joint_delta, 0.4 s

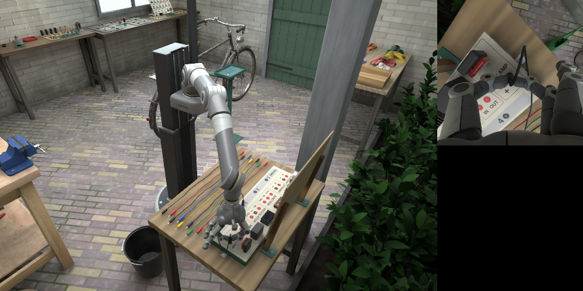R joints 39 77 -10 43 -7 57 85, 638 -558 55, 11 -19 -98, -82 -58 1, 5, tips 0 -16 156, 30 100 175, 0 13 159, -30 96 176. Torso joints 889. Base. Camera 973 -1177 1039, -43 68 -59, 84 54 1

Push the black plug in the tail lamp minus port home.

R501478511535492484509506t500496500i500501500m500503500r500501500 B500500500
